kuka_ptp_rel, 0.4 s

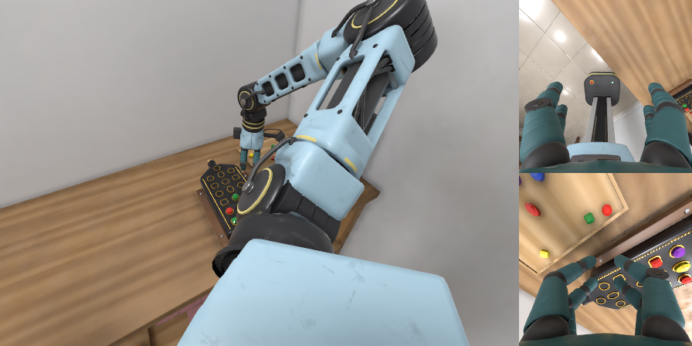R joints 38 134 -76 112 -60 50 53, 211 -581 97, 9 2 -100, -16 99 0, 23, tips 18 -20 131, 19 20 131, -19 20 131, -19 -20 131. L joints 127 3 -99 68 -54 98 -26, 445 -37 347, 0 0 -100, 0 -100 0, 112, tips 19 66 131, 19 -66 131, -19 -66 131, -19 66 131. Torso joints 600. Base. Head -77 44. Camera 70 -82 564, 15 -70 -70, -98 -22 0

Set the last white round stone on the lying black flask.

R: PTP_REL {A1 5.29, A2 -9.02, A3 -8.03, A4 -22.66, A5 6.80, A6 4.16, A7 -15.28}
R: GRIP(23.5)
